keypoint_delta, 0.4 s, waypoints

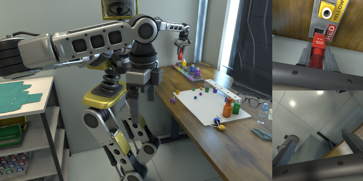R 12 282 471, 0 100 0, 38 0 92, 110. L 344 448 1582, -5 98 19, -97 -1 -25, 27. Base. Camera 569, -2 44 90, 100 3 0

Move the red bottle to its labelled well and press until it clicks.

R500500500 L499513502511500503492500497 B500500500
